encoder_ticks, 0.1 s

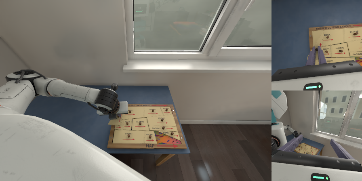R joints 88 134 -67 110 -3 80 -64, 254 -394 523, 58 80 -13, 80 -59 -8, 128. L joints 60 60 -83 139 -132 94 108, 349 253 93, 27 17 -95, 50 -86 -1, 11. Torso joints 397. Base. Head 26 46. Camera 142 35 587, 62 31 -72, 44 -90 0
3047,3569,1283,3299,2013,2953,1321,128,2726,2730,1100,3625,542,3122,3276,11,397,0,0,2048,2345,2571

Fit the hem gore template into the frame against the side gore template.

3048,3569,1283,3299,2013,2953,1320,128,2734,2679,1092,3611,533,3110,3204,0,397,0,0,2048,2343,2569
